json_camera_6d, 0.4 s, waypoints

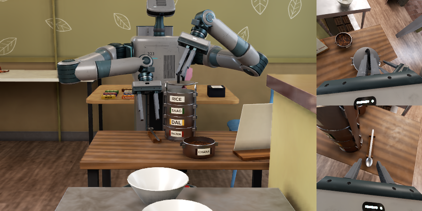R -38 52 1751, 10 95 -31, -98 4 -21, 58. L 92 -132 1624, -41 89 -18, -90 -36 24, 9. Base. Camera 464, 0 -98 -20
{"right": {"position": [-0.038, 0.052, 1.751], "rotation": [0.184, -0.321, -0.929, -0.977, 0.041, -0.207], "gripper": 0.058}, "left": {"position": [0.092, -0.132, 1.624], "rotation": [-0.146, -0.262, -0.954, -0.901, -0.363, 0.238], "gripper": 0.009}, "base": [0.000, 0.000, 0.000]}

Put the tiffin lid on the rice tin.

{"right": {"position": [-0.036, 0.088, 1.749], "rotation": [0.184, -0.320, -0.929, -0.977, 0.041, -0.208], "gripper": 0.055}, "left": {"position": [0.092, -0.109, 1.630], "rotation": [-0.146, -0.262, -0.954, -0.901, -0.364, 0.237], "gripper": 0.000}, "base": [0.000, 0.000, 0.000]}
